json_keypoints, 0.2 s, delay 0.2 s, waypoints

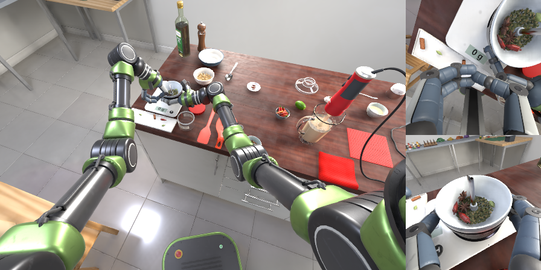R 788 36 59, 71 61 -35, 65 -76 0, 99, tips 0 -57 145, 12 59 147, -12 58 146. L 720 108 89, 0 1 -100, 5 -100 -1, 0, tips 0 5 129, 12 -4 130, -12 -4 130. Base. Head -9 56. Camera 107 -10 696, 55 -8 -83, -15 -99 0
{"right": {"points": [702.4, -37.3, 101.2, 749.0, 80.9, 58.9, 826.5, -9.2, 59.4], "thumb": [0.0, -57.3, 145.4], "index": [11.5, 58.8, 146.5], "middle": [-11.5, 58.5, 146.4]}, "left": {"points": [719.9, 106.8, 209.5, 720.6, 97.6, 89.4, 719.6, 117.6, 89.6], "thumb": [0.0, 5.2, 129.1], "index": [11.5, -4.1, 130.5], "middle": [-11.5, -4.1, 130.5]}, "base": [0.0, 0.0, 0.000], "head": [-0.149, 0.979]}

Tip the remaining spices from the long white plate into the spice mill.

{"right": {"points": [701.9, -37.2, 100.4, 753.9, 75.5, 58.9, 821.5, -3.9, 59.0], "thumb": [0.0, -27.9, 144.4], "index": [11.5, 34.5, 146.9], "middle": [-11.5, 33.5, 147.4]}, "left": {"points": [720.2, 107.2, 209.1, 720.9, 98.0, 89.0, 719.9, 118.0, 89.1], "thumb": [0.0, 4.5, 128.8], "index": [11.5, -2.8, 129.8], "middle": [-11.5, -2.8, 129.8]}, "base": [0.9, 0.1, 0.000]}
